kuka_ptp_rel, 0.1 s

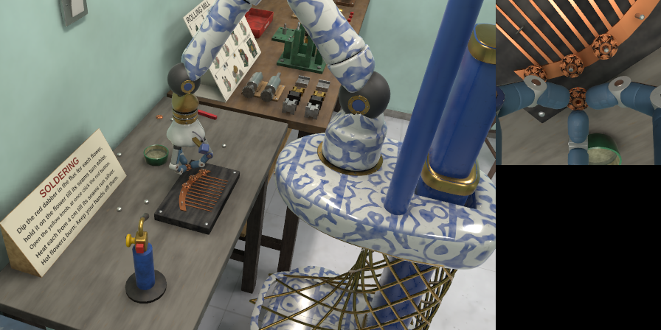R joints 7 35 25 117 -27 34 16, 450 97 52, -1 -1 -100, 93 36 -1, 16, tips 0 -17 132, 13 8 132, -13 7 132. Torso joints 542. Base. Camera 59 994 821, 20 -77 -61, -95 -30 6

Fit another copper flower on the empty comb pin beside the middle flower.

PTP_REL {A1 -2.23, A2 -0.28, A3 0.41, A4 -0.15, A5 0.36, A6 0.01, A7 1.74}
GRIP(1.2)
